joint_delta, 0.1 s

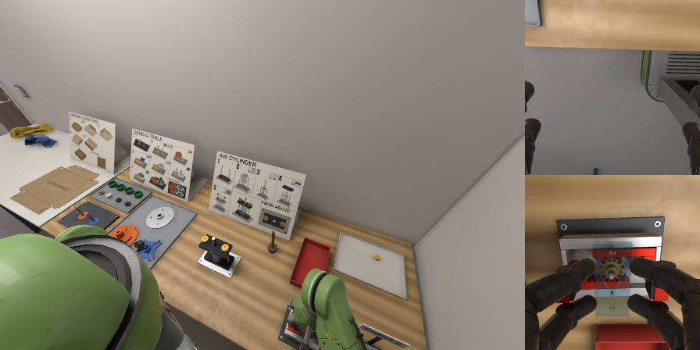R joints -39 -45 66 90 122 145 71, 294 -24 81, 0 0 -100, 1 100 0, 28, tips 19 -21 147, 18 22 147, -18 21 146, -18 -23 147. L joints 74 -61 92 87 75 -165 91, 152 445 170, 0 0 -100, 0 -100 0, 126, tips 18 74 147, 18 -74 147, -18 -74 147, -18 74 147. Torso joints 780. Base. Camera 108 34 785, 69 30 -66, 40 -92 0

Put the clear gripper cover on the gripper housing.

R502504492499508490491485t500507498i500490497m500491497r500509498
